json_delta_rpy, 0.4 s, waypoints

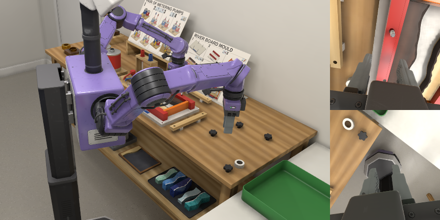R 456 -331 262, 0 0 -100, -39 -92 0, 26. L 516 324 104, -1 0 -100, -93 -36 1, 46. Base. Camera -120 -1261 958, 29 81 -51, 95 -32 4

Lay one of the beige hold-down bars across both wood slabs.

{"right": {"position": {"x": -0.2, "y": 0.1, "z": 0.1}, "rotation": {"roll": 0.0, "pitch": 0.1, "yaw": 0.0}}, "left": {"position": {"x": 120.2, "y": 12.0, "z": -6.1}, "rotation": {"roll": -0.1, "pitch": -0.6, "yaw": -0.1}}, "base": {"forward": -0.1, "left": 0.0, "turn_left": 0.0}}
